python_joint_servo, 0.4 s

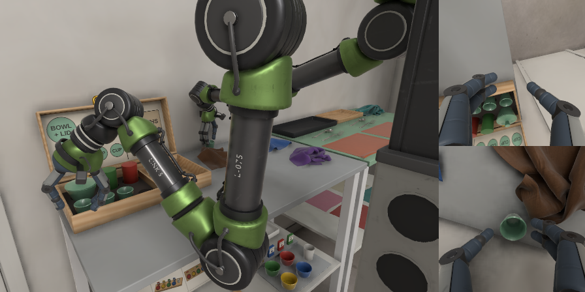R joints -6 59 31 -39 -78 -105, 794 -215 905, 0 0 -100, -43 90 0, 62, tips 0 -40 145, 12 39 147, -12 39 146. L joints 23 -2 142 -31 -95 -140, 407 423 983, 23 12 -96, 25 95 18, 50, tips 0 34 145, 12 -32 147, -12 -33 147. Torso joints 584. Base. Camera -204 505 1290, 75 -58 -32, -62 -79 -1
right.servo_j([-0.102, 1.033, 0.544, -0.672, -1.353, -1.840])
right.gripper.move(0.062)
right.move_thumb(0.000, -0.040, 0.145)
right.move_index(0.012, 0.039, 0.147)
right.move_middle(-0.012, 0.039, 0.146)
left.servo_j([0.397, -0.033, 2.472, -0.549, -1.666, -2.444])
left.gripper.move(0.050)
left.move_thumb(0.000, 0.034, 0.145)
left.move_index(0.012, -0.032, 0.147)
left.move_middle(-0.012, -0.033, 0.147)
torso.move(0.584)
base.move(0.000, 0.000, 0.000)

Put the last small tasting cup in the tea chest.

right.servo_j([-0.102, 1.040, 0.497, -0.678, -1.321, -1.814])
left.move_index(0.012, -0.033, 0.147)
